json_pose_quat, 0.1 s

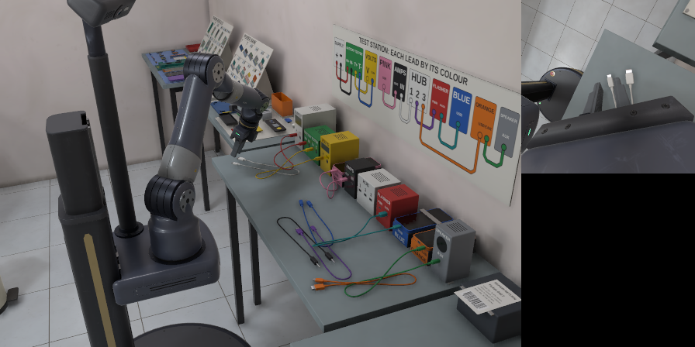R 364 403 854, -30 30 -91, 72 70 0, 23. Base. Camera -89 -1303 1638, 27 85 -45, 95 -32 -4
{"arm": {"position": [0.364, 0.403, 0.854], "rotation": [0.198, -0.380, -0.900, -0.081], "gripper": 0.023}, "base": [0.000, 0.000, 0.000]}

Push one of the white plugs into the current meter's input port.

{"arm": {"position": [0.363, 0.404, 0.835], "rotation": [0.197, -0.396, -0.893, -0.084]}}
